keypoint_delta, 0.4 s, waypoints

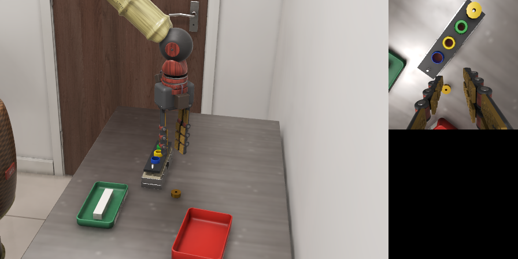R -25 631 1163, 0 100 0, 84 0 54, 36. Camera 747, 2 45 90, 100 -5 0

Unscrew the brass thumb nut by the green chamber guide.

R487502558493500548505499453
